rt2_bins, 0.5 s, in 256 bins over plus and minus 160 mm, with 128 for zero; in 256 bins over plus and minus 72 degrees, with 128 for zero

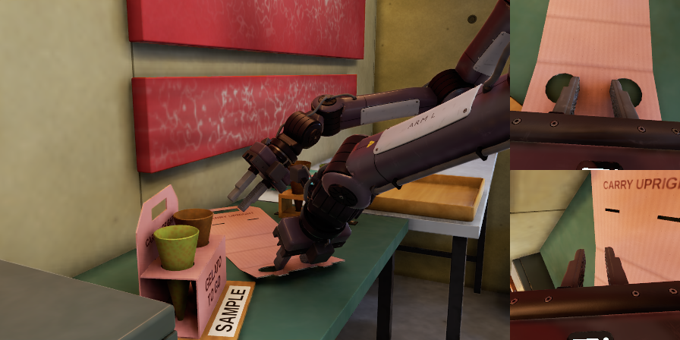R 657 -100 74, 58 44 -69, -45 -52 -72, 26. L 508 63 17, 43 -53 -73, -77 -64 0, 41. Base. Camera 354 839 334, 27 -94 -19, -96 -27 -1

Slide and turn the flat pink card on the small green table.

0 128 128 128 128 128 128 196 90 134 129 128 128 154 172 128 128 128
